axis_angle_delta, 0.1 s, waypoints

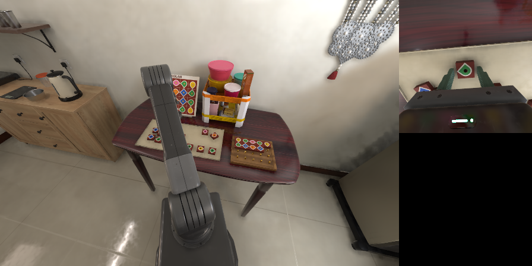R 695 82 31, 0 0 -100, -32 -95 0, 54. Base. Camera -86 -9 734, 70 -8 -71, -11 -99 0

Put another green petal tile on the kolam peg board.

position: 0.0 0.0 -0.3; rotation: 0.03 -0.21 -0.98 0.6; gripper: 3.4
base: 0.1 0.0 0.0
